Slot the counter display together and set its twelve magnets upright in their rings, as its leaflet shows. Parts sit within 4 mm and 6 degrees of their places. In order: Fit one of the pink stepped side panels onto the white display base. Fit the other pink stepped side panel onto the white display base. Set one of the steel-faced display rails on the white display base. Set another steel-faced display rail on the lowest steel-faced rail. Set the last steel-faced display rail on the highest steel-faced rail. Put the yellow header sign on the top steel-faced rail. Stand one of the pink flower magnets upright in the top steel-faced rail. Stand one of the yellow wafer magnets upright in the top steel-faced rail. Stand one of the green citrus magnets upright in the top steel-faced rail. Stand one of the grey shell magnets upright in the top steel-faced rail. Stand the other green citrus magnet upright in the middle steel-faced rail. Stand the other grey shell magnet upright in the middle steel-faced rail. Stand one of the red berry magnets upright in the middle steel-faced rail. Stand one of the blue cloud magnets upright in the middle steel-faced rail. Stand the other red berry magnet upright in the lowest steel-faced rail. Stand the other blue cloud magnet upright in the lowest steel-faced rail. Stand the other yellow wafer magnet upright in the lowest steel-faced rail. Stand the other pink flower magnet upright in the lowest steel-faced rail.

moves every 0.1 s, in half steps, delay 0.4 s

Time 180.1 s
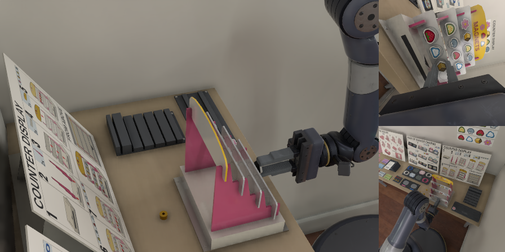C540 R538683428405505469495400498022e574599443

hold
R500500500
R497500500
R497498500
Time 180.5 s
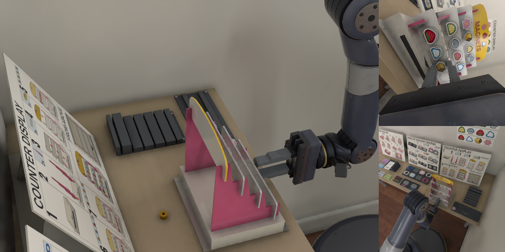C540 R537684428405505469495400498028e574599443

R497498500
R499498499
hold
R500498500
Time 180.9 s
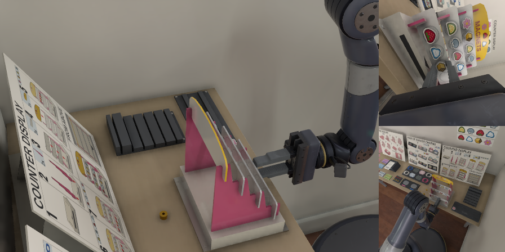C540 R537684428405505469495400498026e574599443

hold
hold
R503500503
R506500503
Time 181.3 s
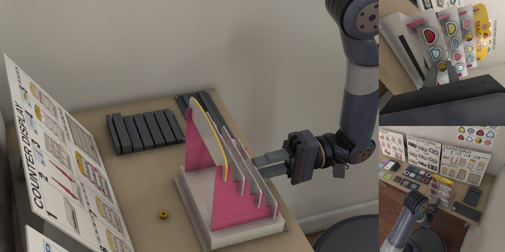C540 R536684427405505469495400498026e574599443

R511500503
R514498503
R510498505
hold
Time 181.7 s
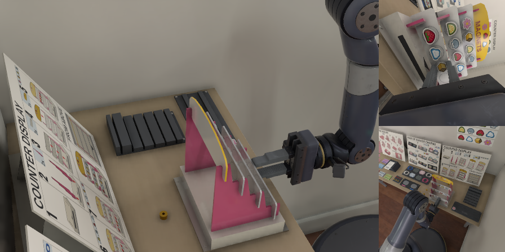C540 R536684427405505469495400498026e574599443

hold
hold
R517496506503500494500
R531494513506502489500
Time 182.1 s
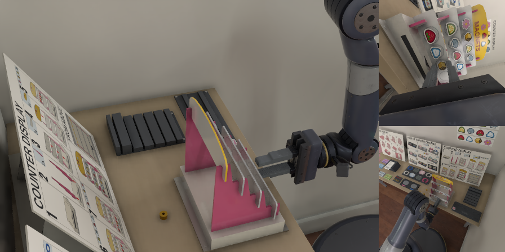C540 R538684428405505469495400498026e574599443

R530492518512502481500
R520490519518502472500
R515490525520504468500
R513490529520506468500
R508492536521506470500
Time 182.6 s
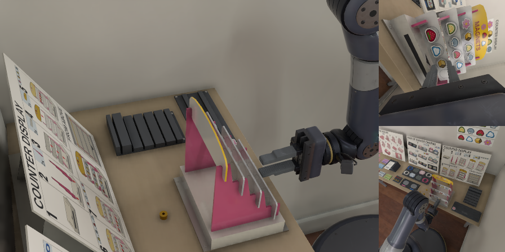C540 R540683429405508469493400496026e575597444

R504492540521508470500
R498494542518508470500
R495496542517508468506
R490498545516508467500
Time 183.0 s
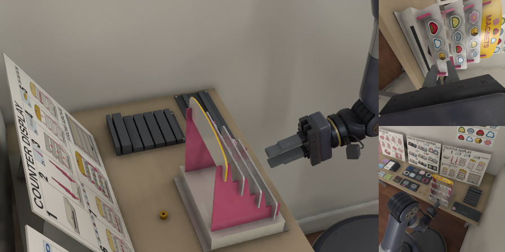C540 R545682434409534475470406483026e587578447

R487500545514508468500
R484504545513508467500
R483506543511508465500
R481506539510508464500
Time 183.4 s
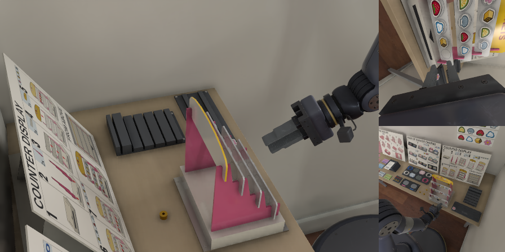C540 R545681443418556486449419472027e602564452

R480508537507508464500
R480510535506506462500
R477512532505504461500
R478514526502502460500
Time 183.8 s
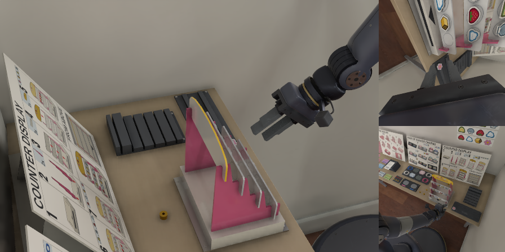C540 R541681452434575497429437469032e610559455

R479516519500502462500
R480518510499500463500
R481520506497498462500
R483520502497498464500
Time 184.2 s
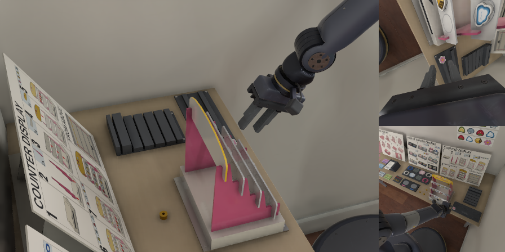C540 R536683459458591503413460470032e608560456

R487520498498498472500
R494522497498498483500
R499524499499498490500
R500516500
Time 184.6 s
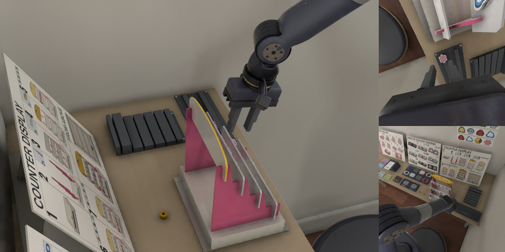C540 R532687462485599502406486470032e598568458

hold
hold
hold
R501512501
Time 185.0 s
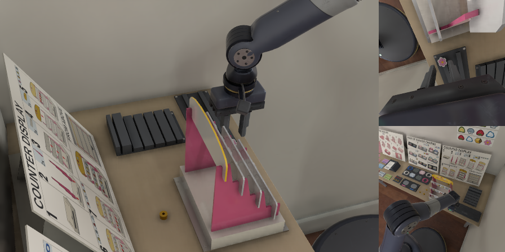C540 R529692462501600500405501468032e589575458

R503522500
R503524500
R501516499
R500508500
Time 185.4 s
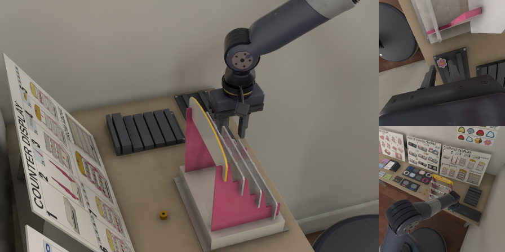C540 R529693462501600500405501468032e589576458

hold
hold
R501498501499500501486
hold
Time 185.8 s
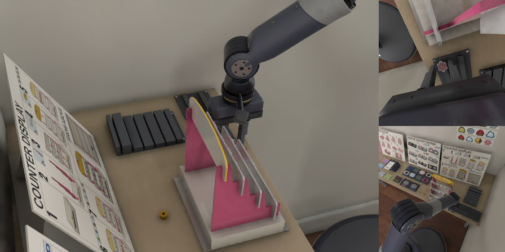C540 R529698462501600500405501468032e587578458

R503500500500500500500
hold
hold
R503500500500500500495
hold
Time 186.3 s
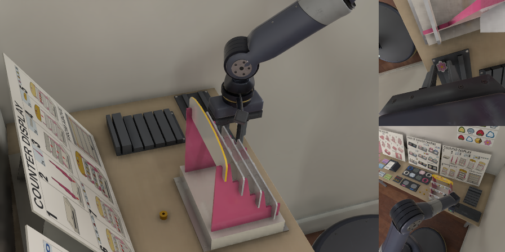C540 R529698462500600500405500468023e587578459

hold
R504478502500500503500
R506458503501500510500
R511454503503500521500
R518466502504500531500
R521472500505500538500
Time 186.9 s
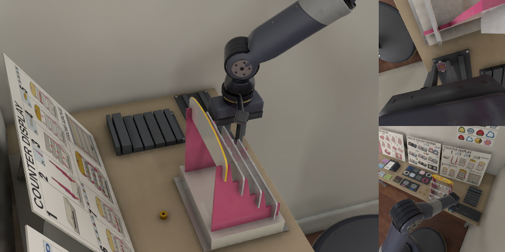C540 R529697462500600500405501468022e587578458

R521474497504498540500
R523476492503498538500
R522478488500496538500
R522480483498494540500
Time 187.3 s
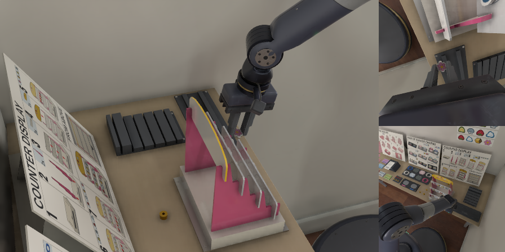C540 R532689462482598503407484468022e596569458

R521484481497494538500
R521486478494494538500
R520488474491494538500
R518490470489492535500
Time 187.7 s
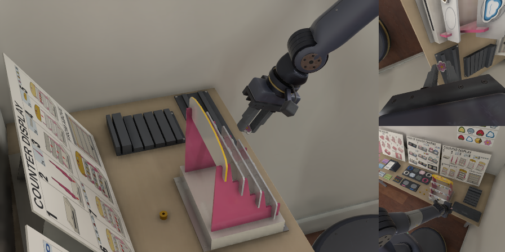C540 R537685460455589503416458466022e606561457

R515492470487492533500
R511494468484492533500
R508496468482492533500
R507498469482494533500
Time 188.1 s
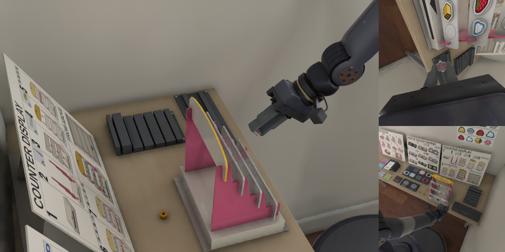C540 R541682455432573497432435465022e609559456

R504500469479494533500
R499502469477494532500
R494504473477494532500
R491504478476494533500
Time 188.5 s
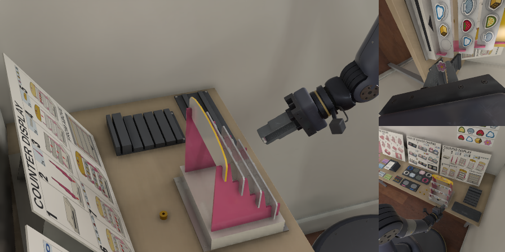C540 R543681448417554485452417470022e602564456

R488504481476494533500
R484506485480496529500
R482506486483498526500
R479504489489498518500
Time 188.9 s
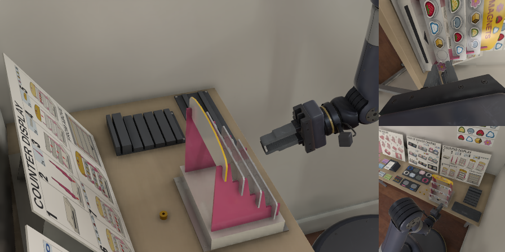C540 R543681441408530475474405483022e586578456

R476504492
R485502495499500501500
hold
hold
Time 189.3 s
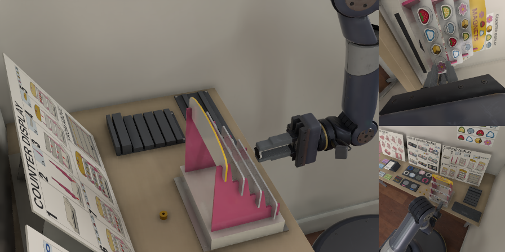C540 R539683438405507470494400497022e574596456

hold
R497500500
R494500500
R493500498
R493500498500500500510
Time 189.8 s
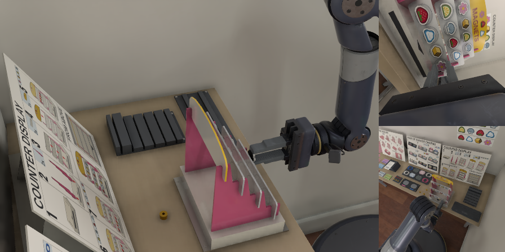C540 R536683437405505469495400498022e573598455

R497500500500500500504
hold
R500500500
R497500500
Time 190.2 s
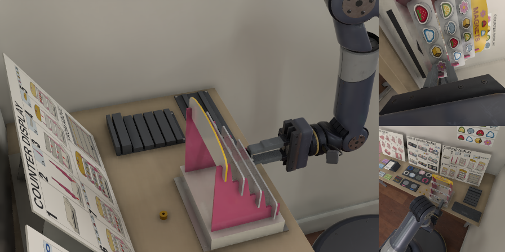C540 R535683437405505469495400498022e573598454

hold
R497498500
hold
R499498499
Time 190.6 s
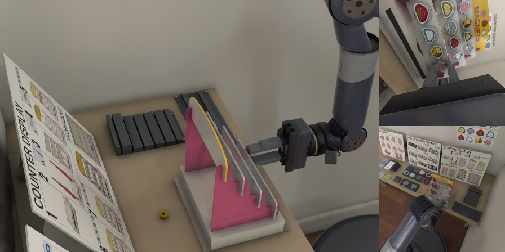C540 R534684437405505469495400498026e573598454

hold
hold
hold
R501500501
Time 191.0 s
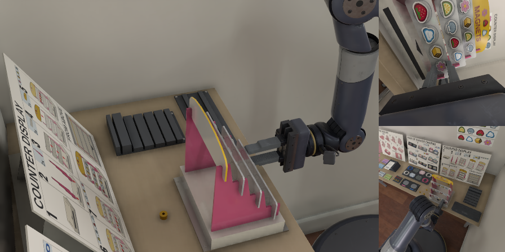C540 R533684436405505469495400498026e573598454

R504500502
R510500505
R514498506
R511498503
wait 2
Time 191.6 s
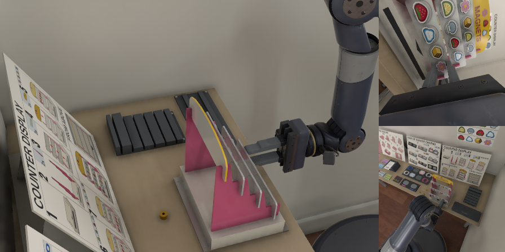C540 R533684436405505469495400498026e573598454

hold
R521492508501500499500
R542480516502500496534
R559460520503500489500
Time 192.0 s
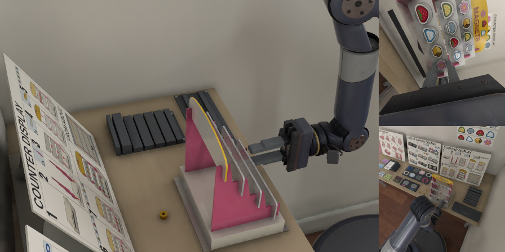C540 R535684437405505469495400498026e573599455

R566446521507500480500
R564444523507500480500
R556450519505498482500
R542462513503500486500
R527474508503500492500
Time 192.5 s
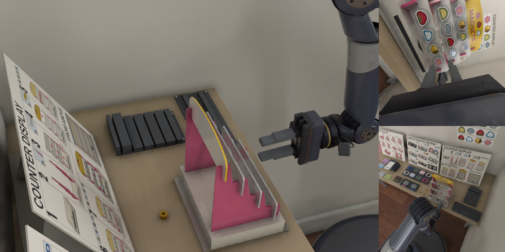C540 R543679439405510470491400496038e576593458

R513490505
R504496502
hold
hold
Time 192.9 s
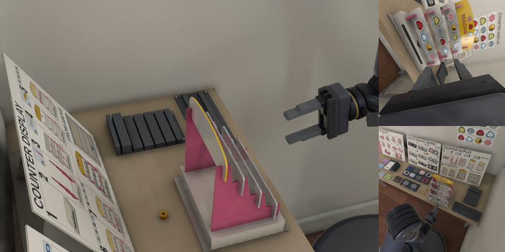C540 R555669443407523470478403492060e592573463

hold
hold
R482500495498500504466
R464502490497500508500
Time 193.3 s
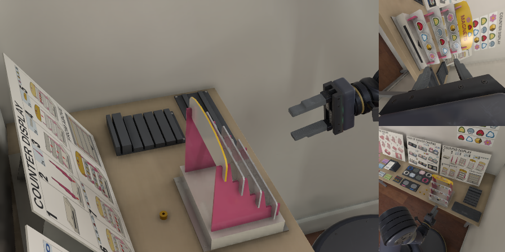C540 R556668444408525470476403491060e595570463

R454502485497500511500
R450502484497500511500
R448502482497500511500
R448502482495500513500
R450504484497500511500
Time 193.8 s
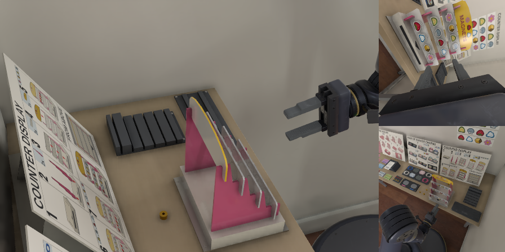C540 R552668443407522470479402493049e593572462

R448504485497500508500
R451506485498500507500
R458510487
R466510490
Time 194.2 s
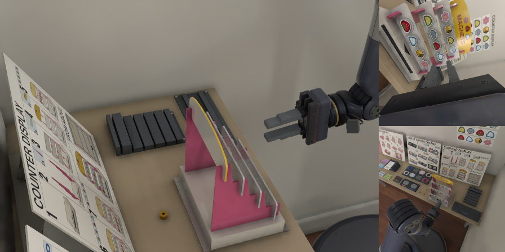C540 R541669439406513469488401495026e587577457

R476506492
R487504495
hold
hold
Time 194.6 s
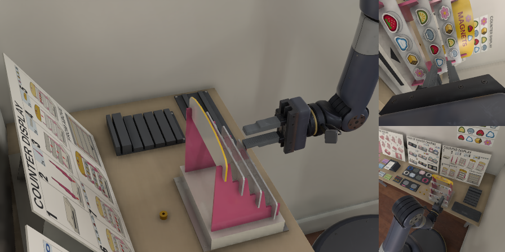C540 R530670436405508469493400497026e584582454

hold
R497500500
R494500497
R494500497
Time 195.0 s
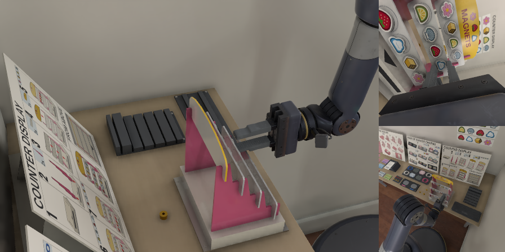C540 R527671434405508469493400496026e583583452

R496498498
R497500500
R497500500
R497500500
R497498500
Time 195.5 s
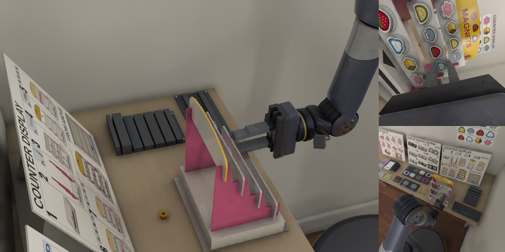C540 R526672434405508469493400496026e583583452

hold
R500500500499500501500
hold
R503502500
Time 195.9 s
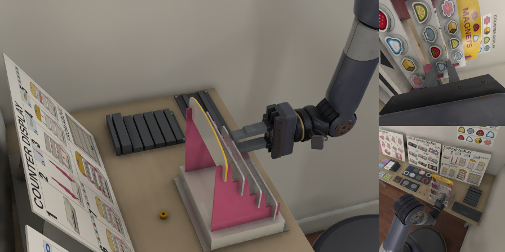C540 R524672434405508469493400496026e583583452

R503502500
hold
hold
hold
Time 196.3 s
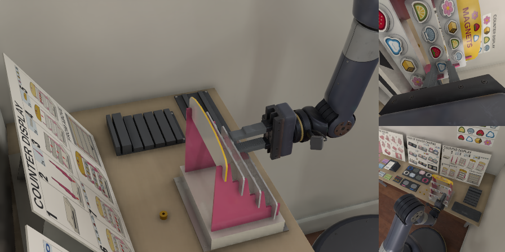C540 R524672433405507469493400497026e582584452

R503498503
R506498503
R510498505
R513498505
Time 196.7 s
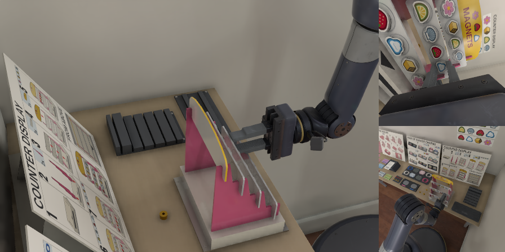C540 R524672433405507469493400497026e582584451

R511498503
hold
hold
hold
